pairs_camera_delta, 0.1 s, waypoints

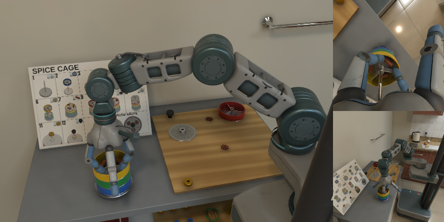R -161 165 888, 2 88 47, -97 13 -20, 37, tips 0 -28 158, 120 0 142, 0 28 158, -120 0 142. Base. Camera 744, -1 -83 -56

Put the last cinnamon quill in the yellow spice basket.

position x=-1 y=-41 z=-28 grip=+1 thumb thumb_x=+0 thumb_y=-1 thumb_z=+0 index index_x=+0 index_y=+0 index_z=-1 middle middle_x=+0 middle_y=+0 middle_z=+0 ring ring_x=-1 ring_y=+0 ring_z=-1 | base forward=+0 left=+0 turn_left=+0.0
